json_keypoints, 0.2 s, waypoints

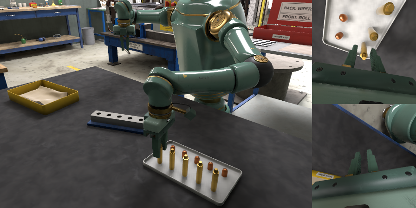R 420 -239 194, 1 0 -100, -94 35 -1, 16. L 492 513 54, 0 1 -100, 73 68 1, 32. Base. Camera 694 1054 486, -30 -85 -44, -94 33 0
{"right": {"points": [418.7, -238.6, 314.1, 436.7, -244.9, 194.2, 402.8, -232.1, 193.9]}, "left": {"points": [491.8, 511.6, 173.5, 511.3, 530.8, 53.8, 473.1, 495.2, 53.2]}, "base": [0.0, 0.0, 0.000]}

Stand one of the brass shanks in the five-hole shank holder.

{"right": {"points": [418.8, -238.5, 313.8, 436.8, -244.8, 194.0, 402.9, -232.0, 193.7]}, "left": {"points": [491.0, 511.1, 173.9, 498.9, 519.3, 54.0, 483.9, 505.7, 53.8]}}
